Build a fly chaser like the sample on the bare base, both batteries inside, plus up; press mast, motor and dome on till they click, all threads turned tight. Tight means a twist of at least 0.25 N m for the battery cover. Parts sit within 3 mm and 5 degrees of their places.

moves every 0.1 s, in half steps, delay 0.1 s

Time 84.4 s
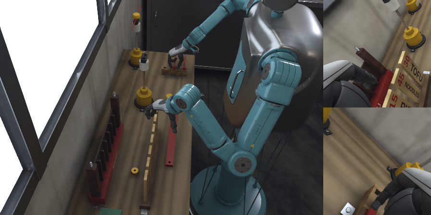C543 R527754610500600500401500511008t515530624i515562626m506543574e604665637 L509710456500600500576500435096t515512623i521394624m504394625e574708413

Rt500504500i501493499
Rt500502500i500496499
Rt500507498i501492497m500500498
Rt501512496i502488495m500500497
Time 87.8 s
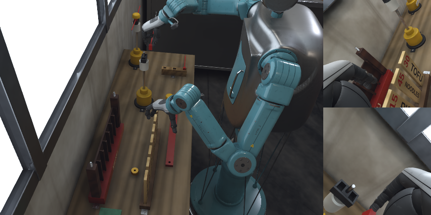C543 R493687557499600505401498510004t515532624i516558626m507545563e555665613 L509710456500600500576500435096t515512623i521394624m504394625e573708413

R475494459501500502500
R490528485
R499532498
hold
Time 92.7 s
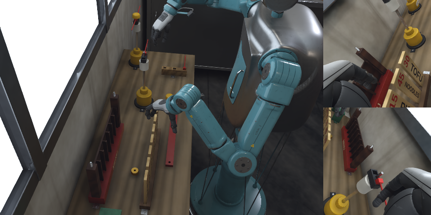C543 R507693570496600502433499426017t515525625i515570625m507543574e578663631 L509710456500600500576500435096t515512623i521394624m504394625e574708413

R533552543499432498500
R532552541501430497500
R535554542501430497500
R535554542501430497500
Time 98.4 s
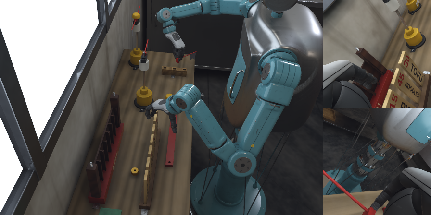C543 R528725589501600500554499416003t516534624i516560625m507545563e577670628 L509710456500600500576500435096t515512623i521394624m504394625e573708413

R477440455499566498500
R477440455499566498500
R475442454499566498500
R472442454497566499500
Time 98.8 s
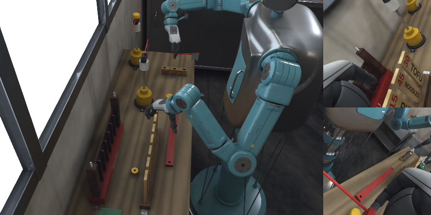C543 R522711578502600500502500400003t516534624i516560625m507545563e581665631 L509710456500600500576500435096t515512623i521394624m504394625e573708413

R470444455497566499500
R467446454497568499500
R465448451499568498500e486478500
R463450450499566498500e474484493
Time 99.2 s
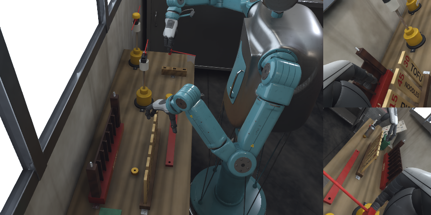C543 R515699568502600498455499411003t516534624i516560625m507545563e581662632 L509710456500600500576500435096t515512623i521394624m504394625e573708413

R458454451498566501500
R455458450498566501500
R454460452497568499500
R451464451497568499500
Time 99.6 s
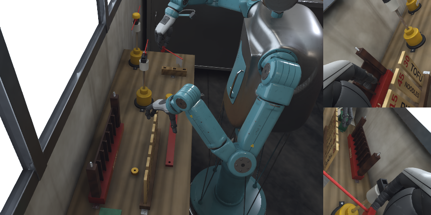C543 R507691559500600497423499437003t516534624i516560625m507545563e574661629 L509710456500600500576500435096t515512623i521394624m504394625e573708413

R448468450498566501500
R445472450498566501500
R444478451498568501500
R442484452499568503500
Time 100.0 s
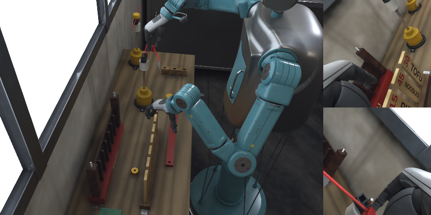C543 R494684548499600496401498487003t516534624i516560625m507545563e554660613 L509710456500600500576500435096t515512623i521394624m504394625e573708413

R453502461499554503500
R474528479500528500500
R492534496500510500500
R499520503
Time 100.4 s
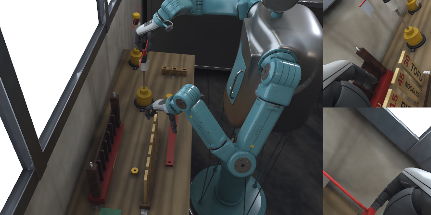C543 R487687542497600497401497512003t516534624i516560625m507545563e547662603 L509710456500600500576500435096t515512623i521394624m504394625e573708413

hold
hold
hold
R501510502500498500500
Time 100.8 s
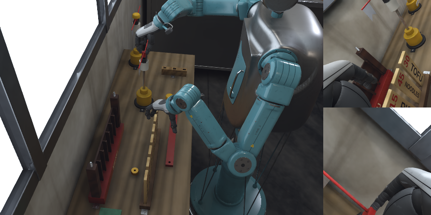C543 R487688543497600496401497512003t516534624i516560625m507545563e547662603 L509710456500600500576500435096t515512623i521394624m504394625e573708413

R502516503499496503500
R501514504
R499508503
R498504501
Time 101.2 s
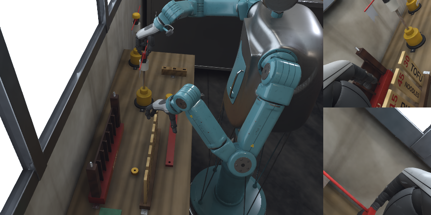C543 R488691543495600496401496511003t516534624i516560625m507545563e548664604 L509710456500600500576500435096t515512623i521394624m504394625e573708413

R498504501
R498506501
R500508500
hold
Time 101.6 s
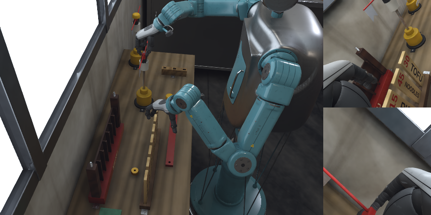C543 R487691543495600496401496511003t516534624i516560625m507545563e548664605 L509710456500600500576500435096t515512623i521394624m504394625e573708413

hold
R500498500
R500490500
R499490498e497486502
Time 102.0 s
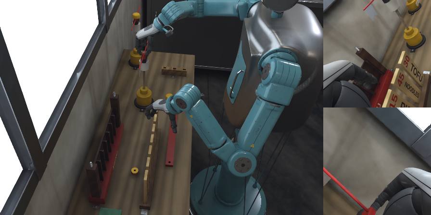C543 R487690543496600496401496511003t516534624i516560625m507545563e548664605 L509710456500600500576500435096t515512623i521394624m504394625e573708413

Re498490501
hold
hold
R504500499
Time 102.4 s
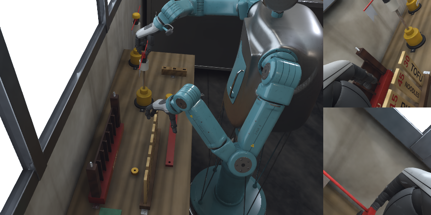C543 R487690543495600496401496511003t516534624i516560625m507545563e548663605 L509710456500600500576500435096t515512623i521394624m504394625e574708413

hold
R504500499502498499500
hold
R500500500500500500500
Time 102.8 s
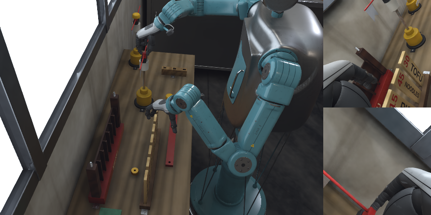C543 R488690543496600497401496510003t516534624i516560625m507545563e548663605 L509710456500600500576500435096t515512623i521394624m504394625e574708413

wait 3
R497502499
R496504501
R497504502
R498504501
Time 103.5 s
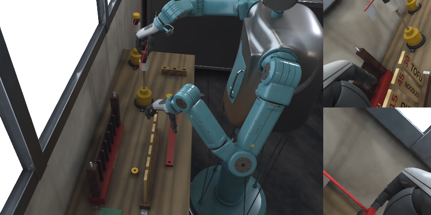C543 R487690543496600497401496510003t516534624i516560625m507545563e548663605 L509710456500600500576500435096t515512623i521394624m504394625e574708413

R498504501
R500506500
R500508500
hold
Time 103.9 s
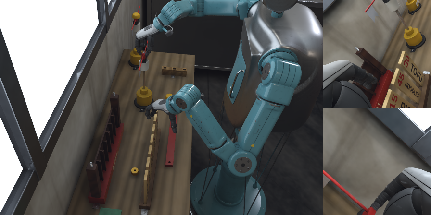C543 R487691543496600497401496510003t516534624i516560625m507545563e548664605 L509710456500600500576500435096t515512623i521394624m504394625e574708413

hold
hold
R500510500
R500518500
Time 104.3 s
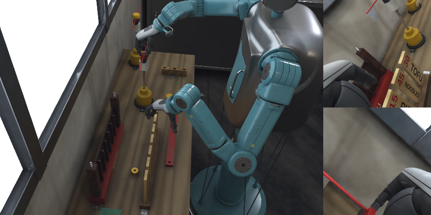C543 R487693543496600497401496510003t516534624i516560625m507545563e549664605 L509710456500600500576500435096t515512623i521394624m504394625e574708413

R500514500
hold
hold
Rt502512497
Rt501506499i501496499m499499503
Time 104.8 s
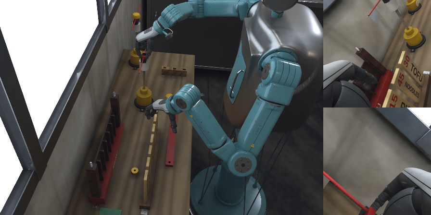C543 R487694543496600497401496510003t516534624i516560625m507545563e549665605 L509710456500600500576500435096t515512623i521394624m504394625e574708413

Rt500489502i500512502m499498523
Rt499469502i501526503m497521552
Rt499463500i503537500m497555556
Rt500468497i505532497m497556536
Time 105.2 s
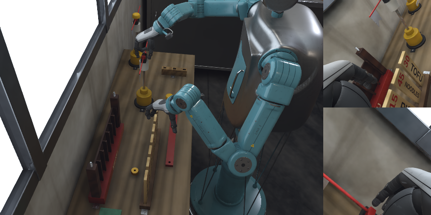C543 R487693543495600496401495510047t515508627i517585628m504556609e549665605 L509710456500600500576500435096t515512623i521394624m504394625e574708413

Rt501481497i505520496m499543517
Rt500489497i503510497m501519500
Ri501504499m501511500
hold
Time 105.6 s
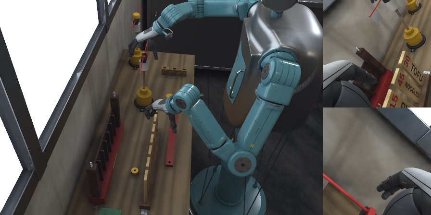C543 R487694543496600497401496510096t515489623i521606624m504602625e549665605 L509710456500600500576500435096t515512623i521394624m504394625e573708413

Rt500499500
hold
hold
R506476501t500508502i500497501m500498500
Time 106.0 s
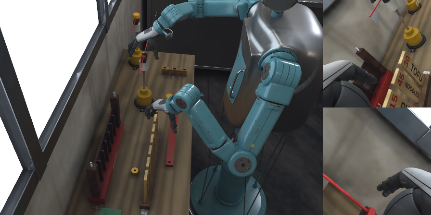C543 R487694543496600497401496510096t515488623i521606624m504606626e549665605 L509710456500600500576500435096t515512623i521394624m504394625e574708413

R514452503500498500500t500514501i500492501m500492499
R544442512502494499500t500515501i500489501m500489500
R575452523502490499500t500511500i500488500m500488500
R592484535502488499500t500510500i500489500m500488500
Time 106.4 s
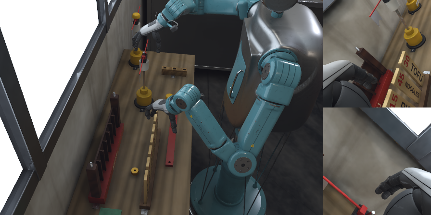C543 R496684546496600497400496506075t515504625i521594626m504595625e551661609 L509710456500600500576500435096t515512623i521394624m504394625e574708413

R595524545501486497500t500505500i500490500m500488500e565504572
R577568545502486496500t500504500i500495500m500495500
R556598537502486496500t500501500i500501500m500501500
R536612526501486497500t500505500i500498500m500500499
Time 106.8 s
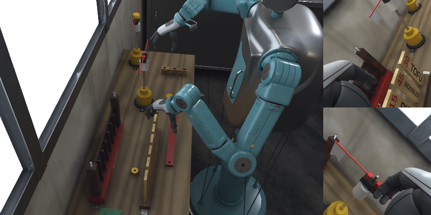C543 R512696554497600498400497496061t515509625i521585626m504586625e566665623 L509710456500600500576500435096t515512623i521394624m504394625e573708413

R528618520501486497500t500501500m500497500
R522622515502486499500t500503500m500498500
R515624509502486499500t500499500m500499501
R512622504502486499500m500499500e531534499
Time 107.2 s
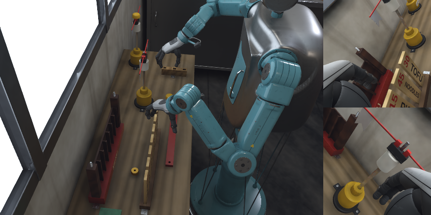C543 R517721557499600499401499486057t515512625i521583626m504585625e577674626 L509710456500600500576500435096t515512623i521394624m504394625e573708413

R512620500502486499500t500498500e522532493
R512614497502488499500
R511604495502490499500
R507582496500492500500
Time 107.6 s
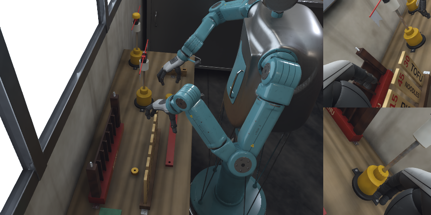C543 R520746557500600500403500477058t515510625i521583626m504584625e581681624 L509710456500600500576500435096t515512623i521394624m504394625e573708413

R502558499
R500530500500498500500
R500510500
hold
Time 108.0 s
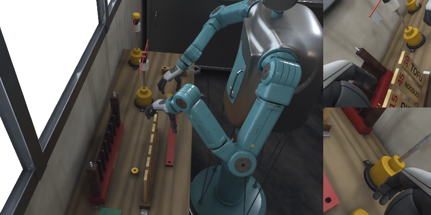C543 R520754557500600500403500474058t515510625i521583626m504584625e582684622 L509710456500600500576500435096t515512623i521394624m504394625e573708413

R500500500
R500502500
R500522500
R500544500
R502548499
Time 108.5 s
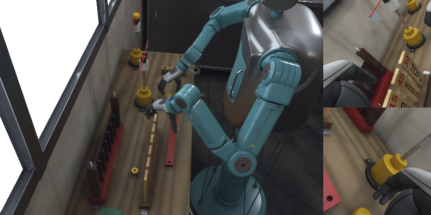C543 R520758557500600500403500474058t515510625i521583626m504584625e583686621 L509710456500600500576500435096t515512623i521394624m504394625e573708413

R500540500
R500524500
hold
hold
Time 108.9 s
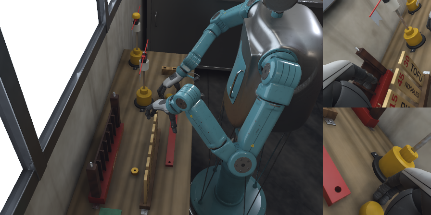C543 R520764557500600500403500474058t515510625i521583626m504584625e583689619 L509710456500600500576500435096t515512623i521394624m504394625e573708413

hold
Rt500505500i500495500m500495500
hold
Ri500495500m500495500
Rt500504500i500495500m500495500
Rt500504500i500495500m500495500
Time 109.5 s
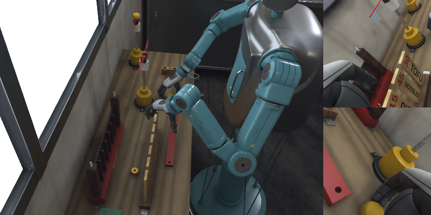C543 R520764557500600500403500474048t515515625i521578626m504578625e583689619 L509710456500600500576500435096t515512623i521394624m504394625e573708413

Rt500504500i500495500m500495500
Rt500504500i500494500m500495500
Rt500504500i500494500m500495500
Rt500501500i500494500m500495500
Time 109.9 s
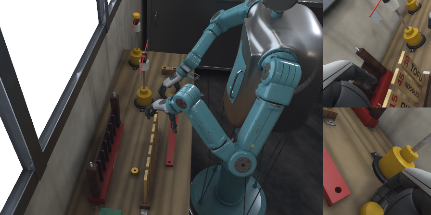C543 R520764557500600500403500474038t515519625i521572626m504572625e583689619 L509710456500600500576500435096t515512623i521394624m504394625e573708413

Rt500505499i500497499m500499500
Rt501516497i500491498m500497499
Rt502526494i499486496m500494498
R500490500t502527492i499484495m500492497
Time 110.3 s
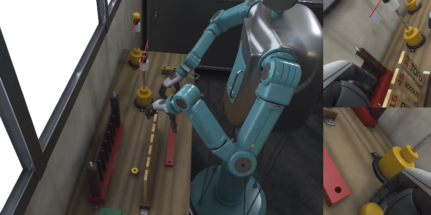C543 R520764557500600500403500474035t515520624i521570626m504571625e583689619 L509710456500600500576500435096t515512623i521394624m504394625e573708413

R500470500t501523494i499484496m500491497e493484512
R500466500e493482512
R498482501e496490505
R500496500
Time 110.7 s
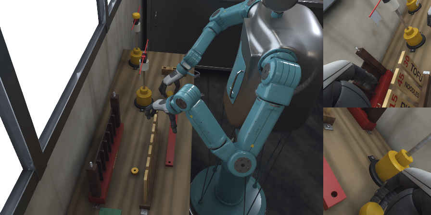C543 R520759557500600500403500474033t515521624i521570626m503570625e582686621 L509710456500600500576500435096t515512623i521394624m504394625e573708413

hold
hold
R491472494
R480440487500502500500
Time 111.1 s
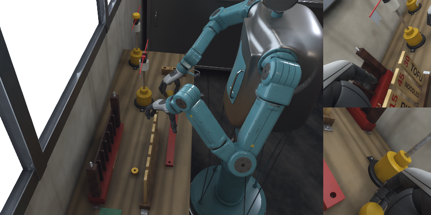C543 R520758557500600500403500474033t515521624i521570626m503570625e582686621 L509710456500600500576500435096t515512623i521394624m504394625e573708413

R472414483
R472402480500504500500
R474392479e461466499
R478388481500502500500e458462499
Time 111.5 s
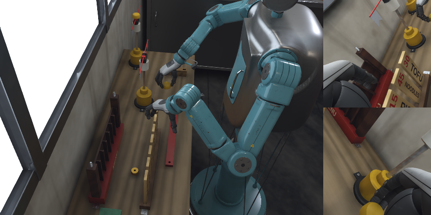C543 R514740553500600500403500477033t515521624i521569626m503570625e577682621 L509710456500600500576500435096t515512623i521394624m504394625e573708413

R480386484500502500500e461460499
R485386488500504500500e463460498
R487384492e465456497
R487384494500504500500e463452495
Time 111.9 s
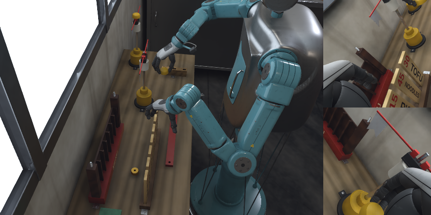C543 R510712550499600500402499479033t515521624i521569626m503570625e567671621 L509710456500600500576500435096t515512623i521394624m504394625e573708413

R475386495t502524494i499483495m501491497
R462392494500502500500
R442404493500504500500
R426418489
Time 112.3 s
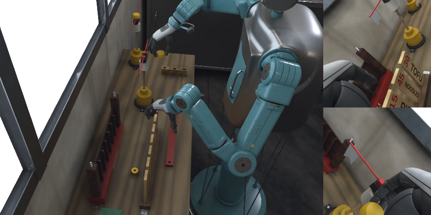C543 R502689549499600500402499481033t515521624i521569626m504570625e558661617 L509710456500600500576500435096t515512623i521394624m504394625e573708413

R418438485499502503500
R424460486499502503500
R451498491t502527493i499482495m501490497
R481528496
